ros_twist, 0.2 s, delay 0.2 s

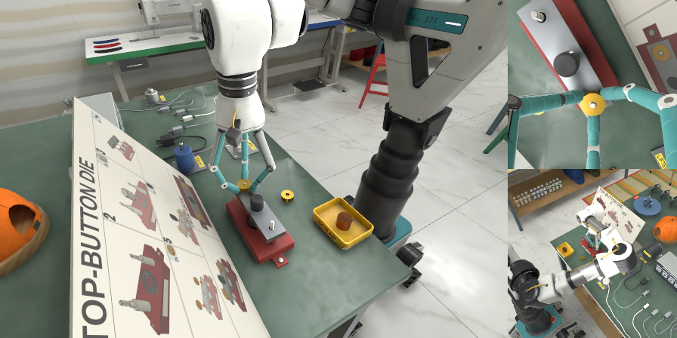R 539 -28 78, 0 0 -100, 44 -90 0, 23, tips 0 -17 198, 17 7 199, -15 11 199. Base. Camera 712 308 444, -38 -65 -65, -85 52 -2

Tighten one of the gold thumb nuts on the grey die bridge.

twist: {linear: {x: 0.000, y: -0.001, z: 0.002}, angular: {x: 0.00, y: 0.00, z: 0.12}}
gripper: {position: 0.024}
thumb: {thumb_x: 0.000, thumb_y: -0.051, thumb_z: 0.013}
index: {index_x: 0.068, index_y: 0.018, index_z: 0.020}
middle: {middle_x: -0.051, middle_y: 0.052, middle_z: 0.021}
cmd_vel: {linear: {x: 0.000, y: 0.000}, angular: {z: 0.00}}
